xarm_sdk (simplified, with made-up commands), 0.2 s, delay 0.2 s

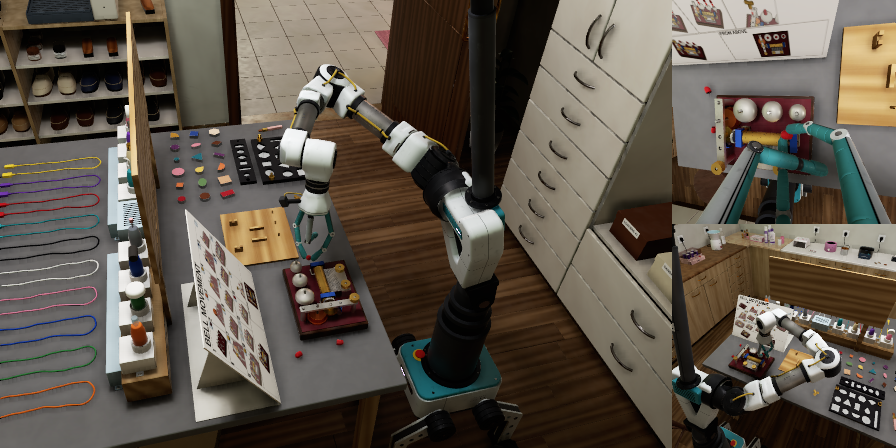R 477 -90 109, 12 18 -98, -48 -85 -22, 39, tips 0 54 155, 11 4 199, -11 4 199. Base. Camera 758 982 1228, -23 -71 -67, -96 26 6
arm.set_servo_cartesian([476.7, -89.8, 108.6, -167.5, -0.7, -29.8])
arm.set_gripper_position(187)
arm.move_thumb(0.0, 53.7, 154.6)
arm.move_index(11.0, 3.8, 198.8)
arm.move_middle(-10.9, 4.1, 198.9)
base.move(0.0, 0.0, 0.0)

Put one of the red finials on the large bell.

arm.set_servo_cartesian([505.7, -5.6, 109.3, -137.1, -0.3, -30.3])
arm.set_gripper_position(115)
arm.move_thumb(0.0, 52.9, 154.8)
arm.move_index(2.2, 2.0, 196.0)
arm.move_middle(-2.2, 2.3, 196.1)
base.move(-0.1, -0.1, 0.0)
